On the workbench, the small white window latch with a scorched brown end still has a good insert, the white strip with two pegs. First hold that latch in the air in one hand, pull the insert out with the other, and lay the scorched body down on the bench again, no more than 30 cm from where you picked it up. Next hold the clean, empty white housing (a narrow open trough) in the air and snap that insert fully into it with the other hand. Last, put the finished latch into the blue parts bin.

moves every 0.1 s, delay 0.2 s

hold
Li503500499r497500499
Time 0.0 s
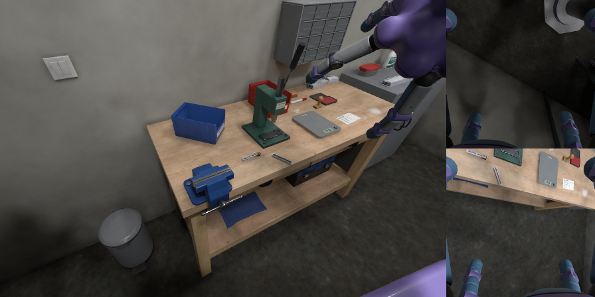C541 R572539347508574567600496493195t500390679i609500679m500609679r391500679 L391563274500600500595500531195t500610679i610500679m500390679r390500679

Li513500495r487500495
Li523500489r477500489
Li529500483r471500483
Li523500484r477500484
hold
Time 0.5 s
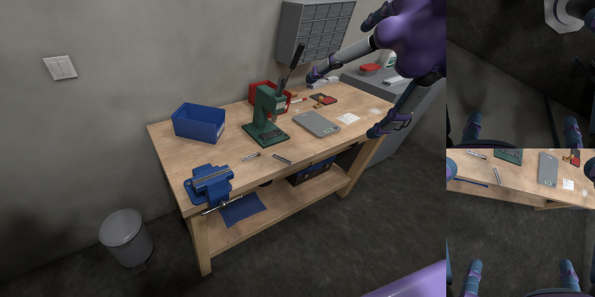C541 R572539347508574567600496493195t500390679i609500679m500609679r391500679 L391563274500600500595500531195t500610679i627500672m500390679r373500672

Li507500494r493500494
hold
Rt500501500i499500500m500499500r501500500 Lt500499500m500501500
R496504506497502505500t500512500i488500500m500488500r512500500 L501502500499496498500t500495500m500505500
